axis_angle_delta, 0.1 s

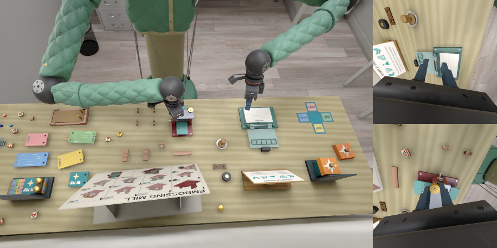R 605 47 906, 0 0 -100, -91 -42 0, 24. L 585 379 954, 30 8 -95, -91 32 -26, 32. Base. Camera 1026 57 1722, -42 5 -91, 5 100 4

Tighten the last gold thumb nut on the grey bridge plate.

right position: 0.0 0.0 0.1; rotation: -0.74 0.58 0.35 0.1; gripper: 1.8
left position: 0.0 0.0 0.0
base: 0.0 0.0 0.0
